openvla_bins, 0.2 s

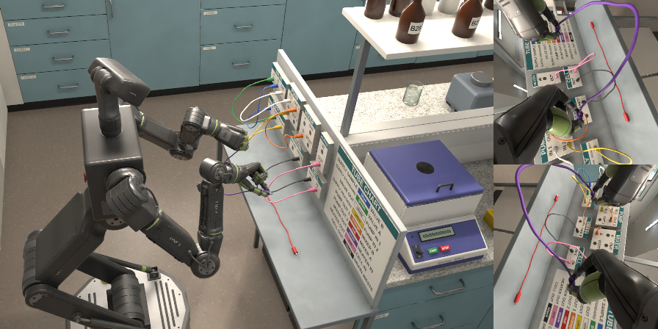R 59 85 1705, 73 63 27, 26 -61 75, 2, tips 15 34 124, 16 57 125, 7 45 62, -10 42 56, -22 41 51. L -12 -71 1878, 47 9 88, -75 -48 45, 1, tips 15 -36 124, 16 -59 126, 7 -45 62, -10 -42 56, -22 -41 51. Base. Camera 1373, 7 -75 -66

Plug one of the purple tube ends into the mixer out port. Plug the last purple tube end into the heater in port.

128 128 128 128 128 128 0 128 128 128 128 128 128 128 128 128 128 128 128 128 128 128 128 128 128 128 128 128 1 128 128 128 128 128 128 128 128 128 128 128 128 128 128 128 128 136 128
